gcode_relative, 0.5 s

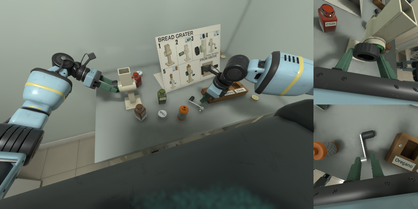R 431 -356 80, 21 13 -97, 58 -81 1, 24. L 585 59 128, -21 -78 -59, -95 1 33, 59. Base. Camera 131 -20 535, 58 -17 -80, -28 -96 0

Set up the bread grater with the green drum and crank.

T2 G91 G1 X-12.9 Y4.9 Z4.7 A0.0 B0.0 C0.0 S48.0
